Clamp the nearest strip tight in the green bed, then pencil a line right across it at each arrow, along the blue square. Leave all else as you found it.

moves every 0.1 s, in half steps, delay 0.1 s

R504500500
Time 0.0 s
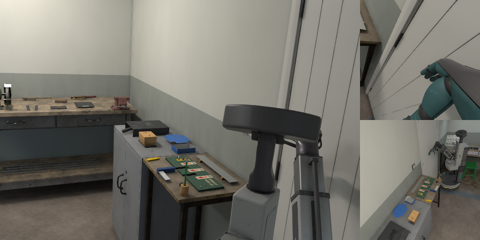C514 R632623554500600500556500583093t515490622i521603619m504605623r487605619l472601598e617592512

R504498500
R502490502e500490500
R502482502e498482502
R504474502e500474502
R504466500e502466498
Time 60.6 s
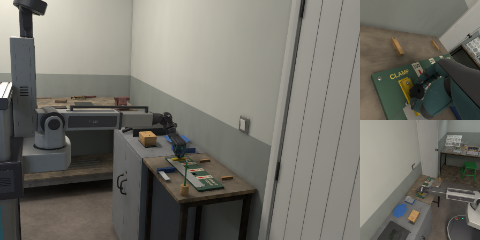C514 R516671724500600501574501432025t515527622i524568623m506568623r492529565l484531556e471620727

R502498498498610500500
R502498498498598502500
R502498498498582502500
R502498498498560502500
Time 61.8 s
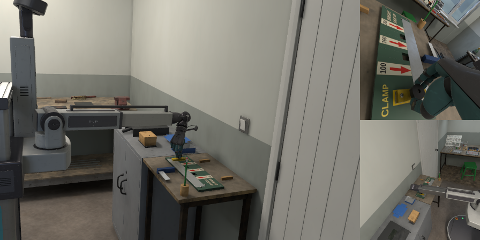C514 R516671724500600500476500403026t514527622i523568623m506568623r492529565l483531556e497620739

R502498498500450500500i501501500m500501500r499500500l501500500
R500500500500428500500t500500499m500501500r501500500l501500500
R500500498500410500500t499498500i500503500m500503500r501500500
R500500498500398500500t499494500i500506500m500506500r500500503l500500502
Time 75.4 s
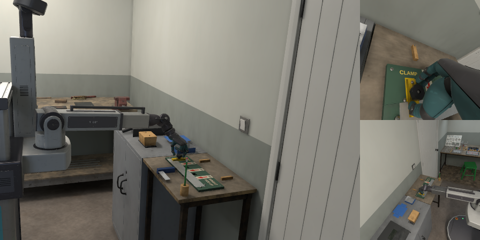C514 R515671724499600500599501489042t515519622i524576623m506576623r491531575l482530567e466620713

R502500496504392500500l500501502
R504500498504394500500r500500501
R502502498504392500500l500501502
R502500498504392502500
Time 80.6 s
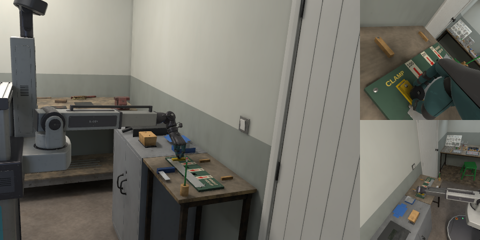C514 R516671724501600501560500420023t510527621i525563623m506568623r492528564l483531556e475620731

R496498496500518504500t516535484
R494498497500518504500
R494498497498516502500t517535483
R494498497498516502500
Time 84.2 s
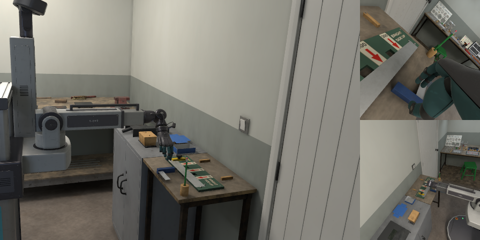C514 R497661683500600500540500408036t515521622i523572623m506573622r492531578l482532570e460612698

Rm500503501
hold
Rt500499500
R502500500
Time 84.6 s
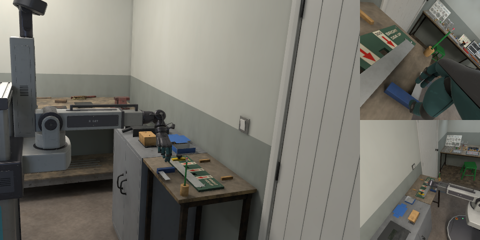C514 R496662681499600499539500408037t515522622i524574623m506574623r491531578l482532570e459612696

R502504500
R500522500
R500540498500500498500
R500548498
R500548500
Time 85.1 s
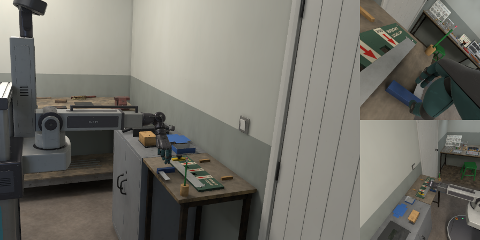C514 R496666681500600499539499408037t515521622i524574623m506574623r491531578l482532570e459615696

R500544500
R500536500
R502522500
R502508500
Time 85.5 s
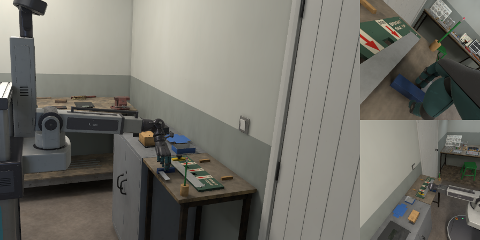C514 R496675681500600499539499408037t515521622i524574623m506574623r491531578l482532570e459623696

hold
Rt500501500i500499500m500497499
Rt500505500i500496500m500494499
Rt500508500i500492500m500491500
Rt500511500i500490500m500489500
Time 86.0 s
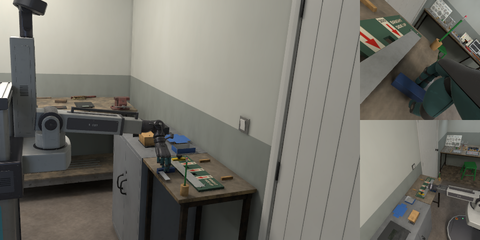C514 R496676681500600499539499408034t515523622i524573623m506571623r491531578l482532570e459624696

Rt500510500i500489499m500494500
Rt500502500i500495500m500499499
Rt501508496i499498499m499495497r501499498l501500499
Rt502518492i498493498m499490495r501499496l501499497
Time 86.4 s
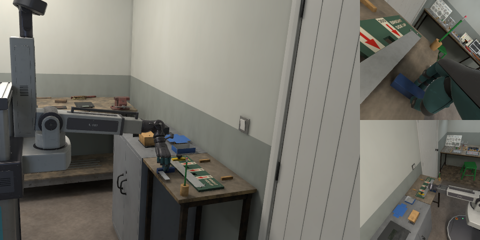C514 R496676681500600499539499408021t515530623i524565623m507566623r491531578l482532570e459624696

Rt503524489i498489496m499486494l502499496
Ri499489496r500499496l502499496
Rt503524490i499487496m500485495r500499496l502500496
Rr500499496l501500496
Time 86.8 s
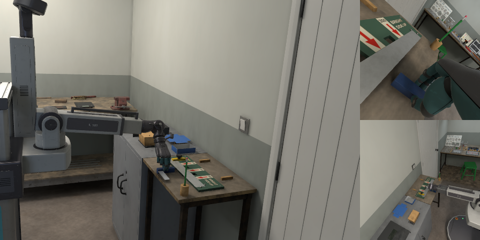C514 R496676681500600499539499408018t515531621i523565622m506565622r492530575l483531566e459624696

Rm499486495r500499496l501499496
R502498498i498487497r500499496l501499496
R502488498500498500500r500499496
R502480498500496500500r500499496l500500498
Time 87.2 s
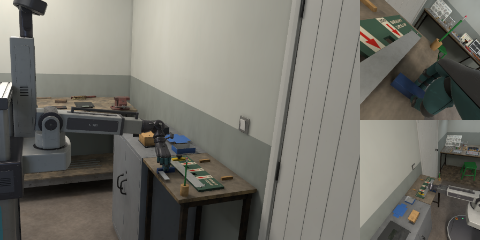C514 R496676681500600499539499408018t516531621i524565622m506564623r492529570l484530561e459624696

R508476495500486500500r500499496
R511482491500474500500
R517484484500460500500t502525489r500500497l500501499
R520490482500452500500
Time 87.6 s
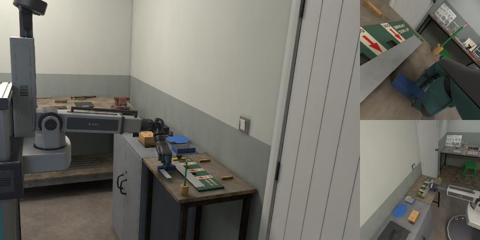C514 R497673680500600499548499412018t516531621i523565623m506564623r492528567l483530558e458621694

R522494480500448500500
R522498480502448500500r500501498l501501500
R522498480502448498500
R522496480500446498500
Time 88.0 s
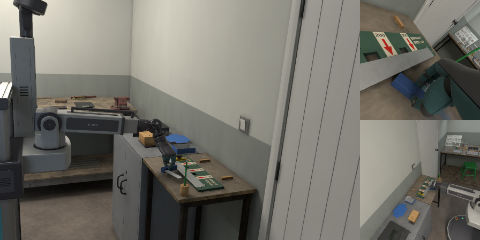C514 R501672676499600499576500435018t516531621i523565623m506564623r492528565l483531557e454620684

R522496482500446498500
R522496482500448500500t501524489r499500498
R522498480502448500500
R522498480502446500500
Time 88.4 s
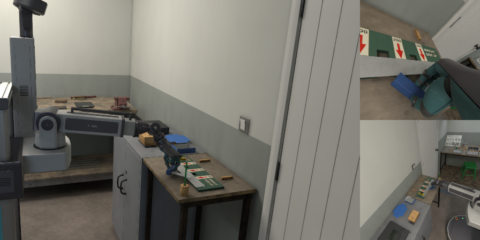C514 R506672672500600499595500469018t516531621i523565623m506564623r492529565l483531557e454620673

R520496482502448498500
R522496482500448498500
R522496482500448500500
R522498482500450500500
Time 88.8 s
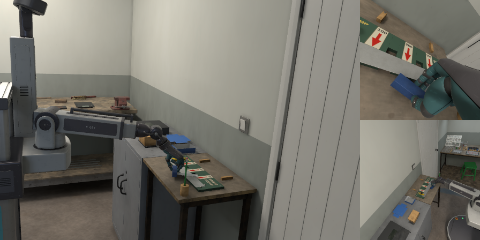C514 R510672668500600499600500507018t515531621i523565623m506564623r492529564l483531557e458620661

R520500484502460500500
R517504488502472500500
R517508492500484500500
R516510494
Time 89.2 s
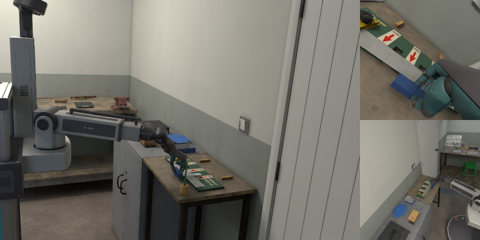C514 R514672665500600500593500536018t515531621i523565623m506564623r492529564l483531557e465621652

R510506497500498500500
hold
R500498500
hold
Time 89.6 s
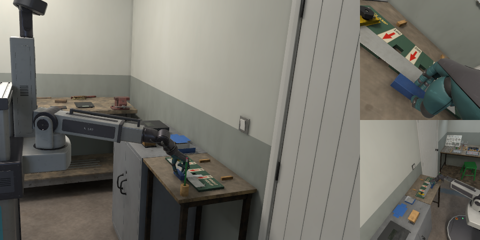C514 R516674664500600500592500539018t515531621i523565623m506564623r492529564l483531557e467622651

hold
hold
R506502499t501520493i499489497m500488495
R510506499t500516494i499491498m500490496
R512506501t500514495i499492498m500491496
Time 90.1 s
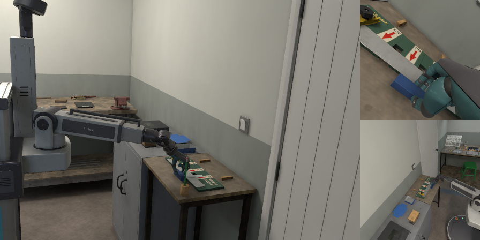C514 R517675664500600500592500539018t515531621i524564623m506564623r492529564l483531557e468622651

R512502503t500513496i499494499m500492497
R512500503t501512496i499495499m500493497
R513500505i499496499m500494498
R513500505t501512496
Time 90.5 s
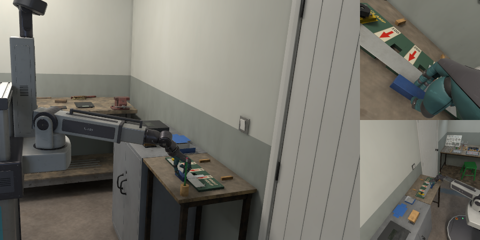C514 R519676664500600500592500539019t514529622i523564623m507564623r492529564l483531557e470624651

R511500505t501511497i500497499
Rm500495499
Ri500498500m500497499
R504500502
hold
